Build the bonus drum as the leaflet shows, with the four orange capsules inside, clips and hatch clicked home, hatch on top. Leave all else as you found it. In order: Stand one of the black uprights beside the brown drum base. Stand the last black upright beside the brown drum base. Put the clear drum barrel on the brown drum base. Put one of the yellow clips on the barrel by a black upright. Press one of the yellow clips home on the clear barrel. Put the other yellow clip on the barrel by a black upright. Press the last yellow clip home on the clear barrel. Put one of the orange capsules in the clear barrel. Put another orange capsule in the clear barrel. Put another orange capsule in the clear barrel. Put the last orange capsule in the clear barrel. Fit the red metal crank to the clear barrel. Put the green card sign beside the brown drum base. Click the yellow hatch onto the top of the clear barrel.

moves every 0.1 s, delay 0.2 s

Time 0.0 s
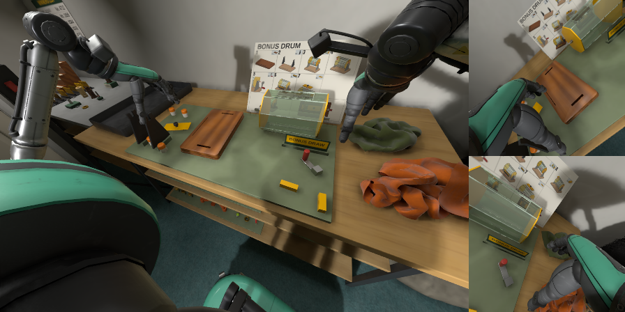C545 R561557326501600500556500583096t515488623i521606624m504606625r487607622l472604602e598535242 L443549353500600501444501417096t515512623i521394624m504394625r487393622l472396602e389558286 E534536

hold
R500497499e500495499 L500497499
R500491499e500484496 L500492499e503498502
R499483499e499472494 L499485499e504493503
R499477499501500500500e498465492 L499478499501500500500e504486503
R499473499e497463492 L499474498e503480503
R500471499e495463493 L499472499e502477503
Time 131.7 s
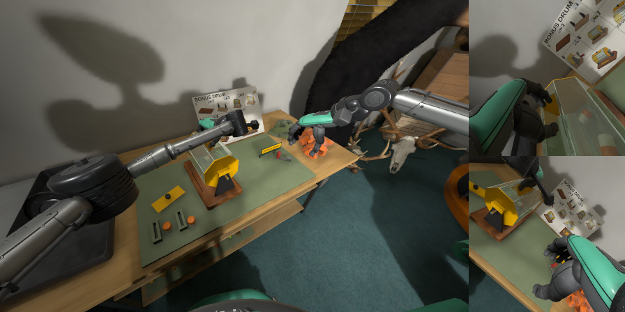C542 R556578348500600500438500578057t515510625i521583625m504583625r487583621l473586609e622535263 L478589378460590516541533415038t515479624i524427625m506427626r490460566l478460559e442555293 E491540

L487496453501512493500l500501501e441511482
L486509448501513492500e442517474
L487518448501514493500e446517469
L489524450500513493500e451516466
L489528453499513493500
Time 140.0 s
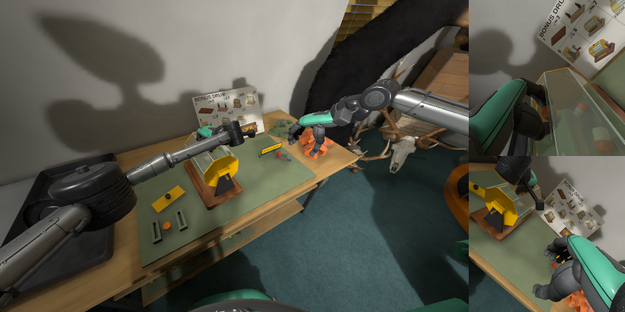C542 R556578348500600500438500578057t515510625i521583625m504583625r487583621l473586609e623535263 L475599377459590515541533415027t515474624i524433625m507431626r490457556l478458550e440558292 E491540

Lr500501504l500501504
L500500500r500501503l500501503
L500499500r500503504l500500505
L503492502r500502504
L505483503m499499500l501500504e505489504
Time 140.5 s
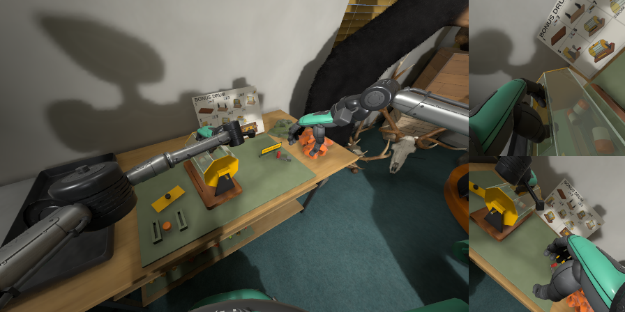C542 R556578348500600500437500578057t515510625i521583625m504583625r487583621l473586609e622535263 L475599377459590515541533415038t515479624i524427625m507427625r490458560l478460554e440558292 E491540

L506475504r500500502e505485505
L504472501r500500502e500486504
L497472490501500498500r500500502
L489476477501500496500m501501500
L481489465501500495500
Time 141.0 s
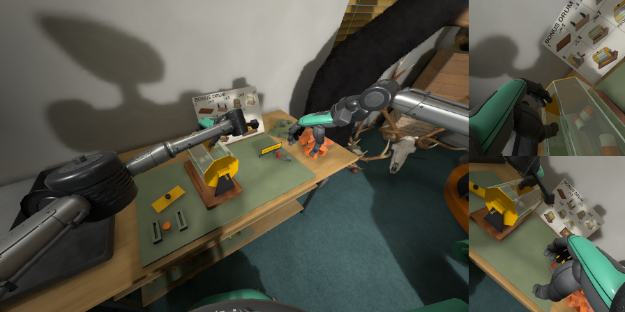C542 R556578348500600500437500578057t515510625i521583625m504583625r487583621l473586609e622535263 L477589378459590515541533415038t515480624i524427625m506426626r490460565l479461559e441554293 E491540

L477504457501501495500
L477517455502501495500
L478525457501501495500e457518476
L479529459501501495500e461516474
L479530459501500495500e464515472
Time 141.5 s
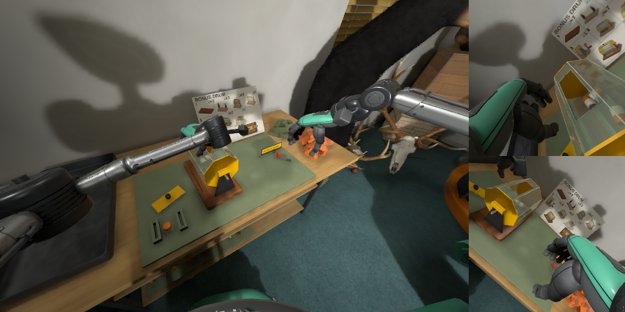C542 R556578348500600500437500578057t515510625i521583625m504583625r487583621l473586609e623535263 L467589359468593519542532415038t515480624i524427625m507427625r490460566l479461559e420558288 E491540

L479531459501500495500
L479531459501501495500
L479531460501501495500
L479531460501501495500
L479531460501501495500e472502463
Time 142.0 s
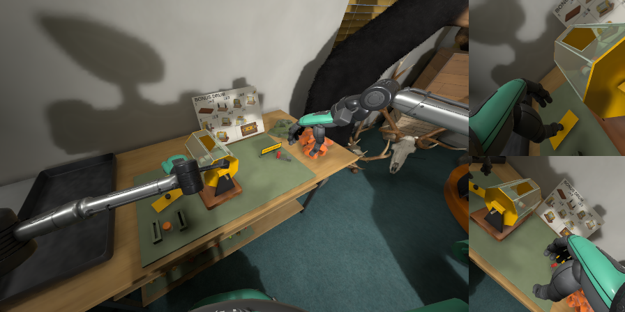C542 R556578348500600500437500578057t515510625i521583625m504583625r487583621l473586609e623535263 L457603340477595522543530415038t515480624i524427625m507427625r490460566l479461559e401566272 E491540

L480530460501501495500e473498463
L480528462501501496500e476496464
L482526465501501496500
L486520473
L490514481500500498500
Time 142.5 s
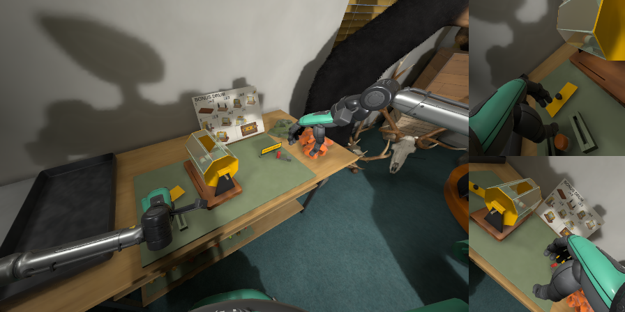C542 R556578348500600500437500578057t515510625i521583625m504583625r487583621l473586609e623535263 L447618320486596524544528415038t515480624i524427625m507427625r490460566l479461559e386567253 E491540

L495507491
L499502497500500499500
hold
hold
L500506501t500503500i499498500m500497500
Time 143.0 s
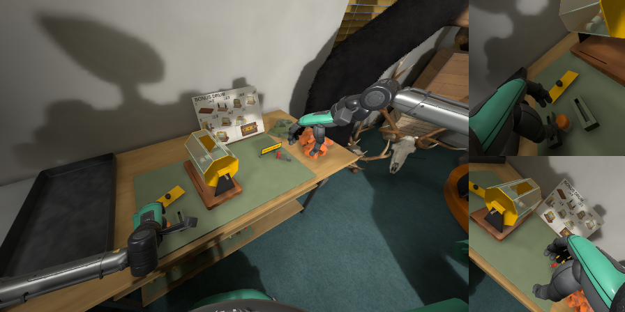C542 R556578348500600500438500578057t515510625i521583625m504583625r487583621l473586609e623535263 L443625312490596525545526415038t515480624i524427625m507427625r490460566l479461559e382566245 E491540

L502513502i499497500
L503519501
L502522501
L501520500
L500515499
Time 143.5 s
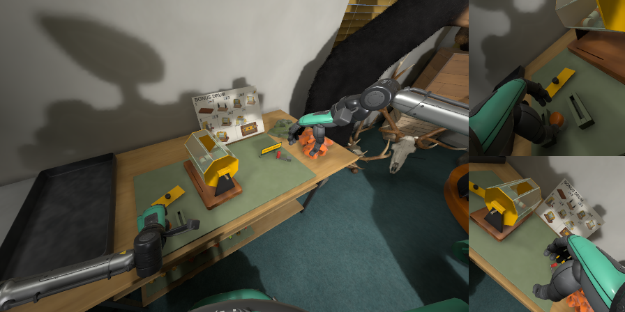C542 R556578348500600500437500578057t515510625i521583625m504583625r487583621l473586609e623535263 L443631313490596524545526415043t515482624i523424625m507424626r490460566l479461559e383568245 E491540

L500507499
L500502500
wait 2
Lt500493500i500505500m500506500
Lt500488500i500511500m500512500
Lt500488500i500512500m500512500
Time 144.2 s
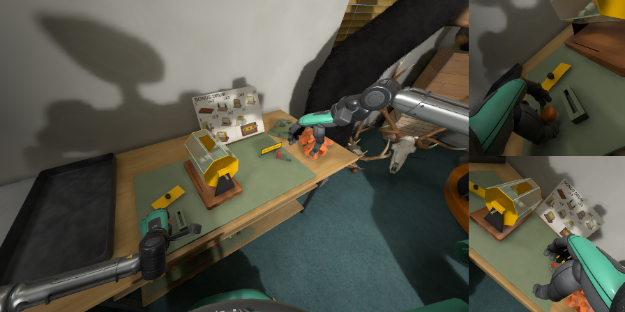C542 R556578348500600500437500578057t515510625i521583625m504583625r487583621l473586609e623535263 L444636313490596525545526415043t515482624i523424625m507424626r490460566l479461559e385571245 E491540

Lt500497499i500501499m499502499
Lt501494498i500501499m499502498r500500498l500500499
Lt501489497i500502499m499505498r500500497l500500497
Lt501489497i500505499m500506498
Lt500490498m500507498r500500497
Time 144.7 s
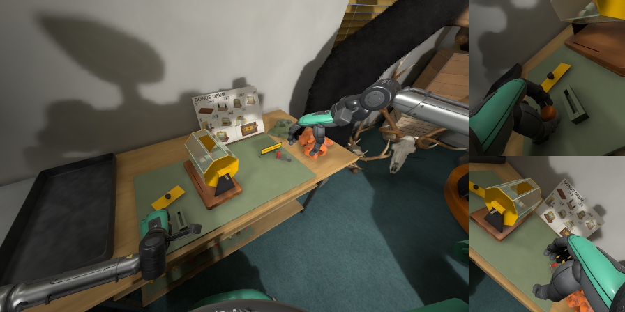C542 R556578348500600500438500578057t515510625i521583625m504583625r487583621l473586609e623535263 L444636313490596525545526415026t515473624i523432625m506432625r490460566l479461559e385571245 E491540

Li499504499r500500497l501499498
Lt499494499i499502500m500505499l501499498
Lr500500497l501499498
L500494500l500500498e499496503
L500485501r500499497l500500498e497492503
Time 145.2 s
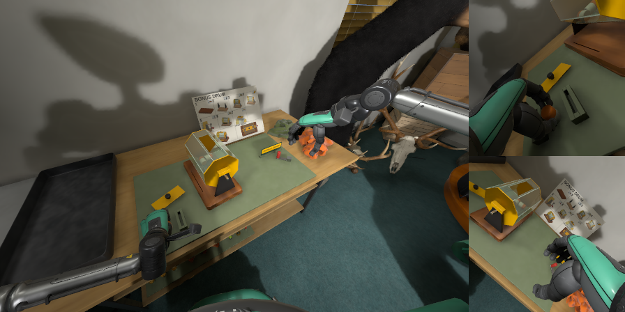C542 R556578348500600500438500578057t515510625i521583625m504583625r487583621l473586609e623535263 L444636313490596525545526415023t515471624i523434625m506433625r490460561l479460555e385571245 E491540

L502473506500500501500
L507462513499500502500l500499498
L512458523499499503500
L517461532499499504500r499499499
L520465537498499504500e522500539
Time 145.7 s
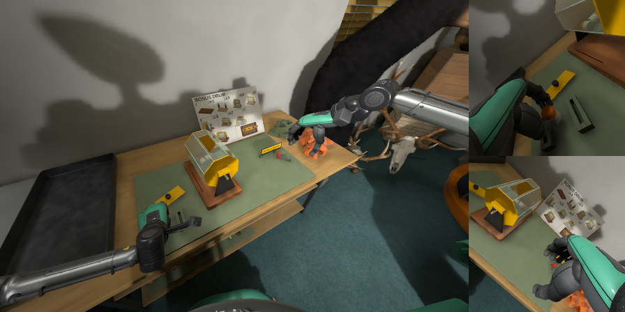C542 R556578348500600500437500578057t515510625i521583625m504583625r487583621l473586609e623535263 L445626315489596524545527415023t515472624i523434625m506433625r490459558l479459552e384568248 E491540

L521466539498499505500e525497542
L521465540499499505500r500499499
L521465539499499505500
L521465539499499505500
L521466539498499505500
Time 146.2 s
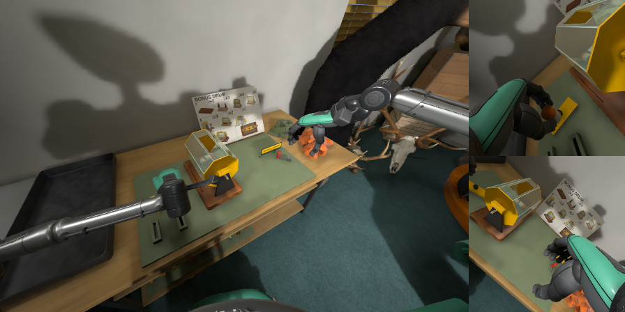C542 R556578348500600500437500578057t515510625i521583625m504583625r487583621l473586609e623535263 L454607333480596522544528415023t515472624i523434625m506433625r490458557l478458551e396567266 E491540

L520466539498499505500
L520466539499499505500e533480530
L521468539499499505500e535477527
L521471541499500505500t499491498i500503499m500505498r500499500e539477525
L522478542499500505500t499490497m500506498
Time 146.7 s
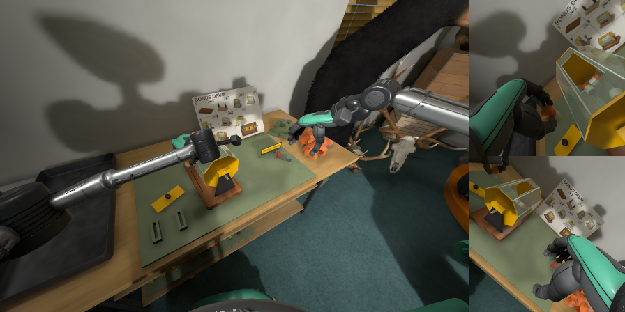C542 R556578348500600500438500578057t515510625i521583625m504583625r487583621l473586609e622535263 L465589353470594518543530415023t515472624i523434625m506433625r490458556l478458551e413560284 E491540

L522489542499499505500t500489497i500504499
L519496537500499505500t500488497i499504499m500507498
L514500528500500504500
L508501517
L503501508
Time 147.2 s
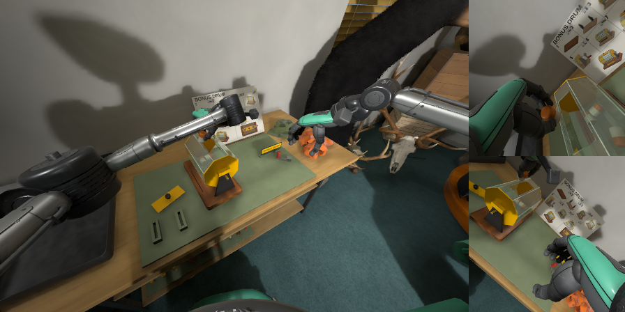C542 R556578348500600500438500578057t515510625i521583625m504583625r487583621l473586609e622535263 L476579374461591514542531415022t514471624i523435625m506433625r490457556l478458551e436550294 E491540

L500501503t500491498
Lt500493498i500502499m500506498r500500499
hold
Li500502500
hold
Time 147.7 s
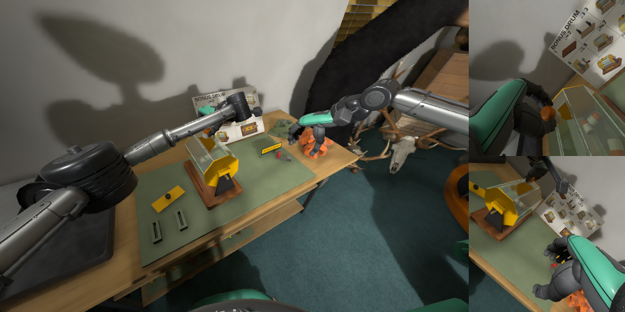C542 R556578348500600500437500578057t515510625i521583625m504583625r487583621l473586609e623535263 L479579379460590515541532415022t514472624i523435624m506434625r490457556l478458551e443549294 E491540

L499503499
L498510499
L497520499500500501500
L497528499
L496531498
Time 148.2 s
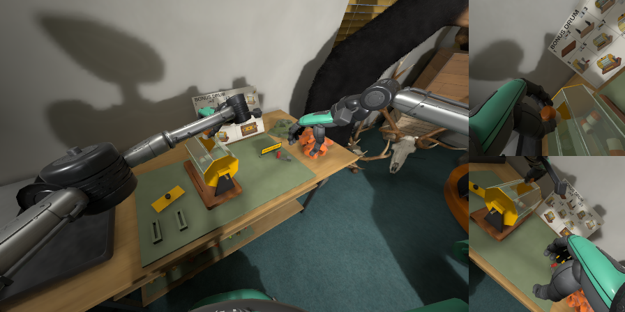C542 R556578348500600500438500578057t515510625i521583625m504583625r487583621l473586609e622535263 L478581379460590515541533415023t514472624i523435625m506434625r490457556l478459551e442550294 E491540

L494530497e495511497
L493524496e494508497
L493518496
L496511497
Lt501492498
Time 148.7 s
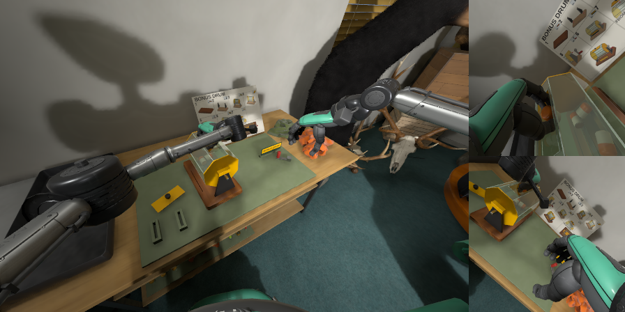C542 R556578348500600500438500578057t515510625i521583625m504583625r487583621l473586609e622535263 L476596378459590515541533415023t514472624i523435625m506434625r490457556l478459551e441556292 E491540

hold
L500499500
hold
Ri500501500m500499500
Rt500495501i498507501m500489496r500494499l500498500
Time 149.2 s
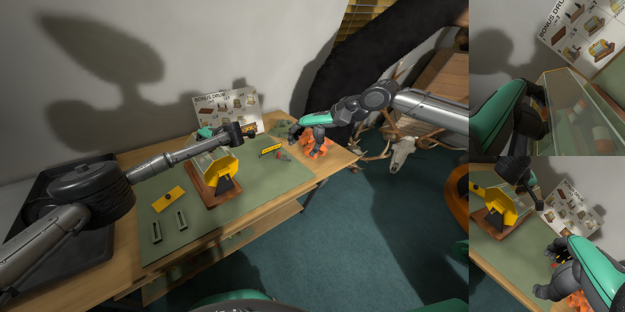C542 R556578348500600500438500578057t515510625i521583625m504583625r487583621l473586609e622535263 L475599377459590515541533415023t515472624i523435625m506434625r490457556l478459551e440558292 E491540

Rt500487500i496515500m501470480r501474489l502482499
Rt500481499i495518499m502465461r502458465l506460485
Rt500483498i496515498m502475459r502466451l506457463
Rr502484462l503474454
Rt500496499r501498482
Rm500499494l500500489
